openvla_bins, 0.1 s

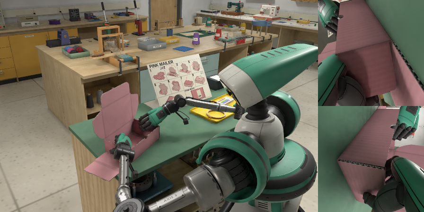R -70 106 1389, -65 41 63, -51 37 -77, 12, tips 16 36 122, 21 65 125, 4 63 124, -13 60 122, -28 62 109. L -200 188 1230, -70 19 68, -57 42 -71, 0, tips 18 -37 108, 19 -51 108, 6 -45 63, -10 -43 56, -22 -42 50. Base. Camera 734, 0 -90 -43

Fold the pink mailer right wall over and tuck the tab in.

128 128 128 128 128 128 1 128 128 128 128 128 128 128 128 128 128 128 128 128 128 128 128 128 128 128 128 128 2 128 128 128 128 128 128 128 128 128 128 128 128 128 128 128 128 128 128
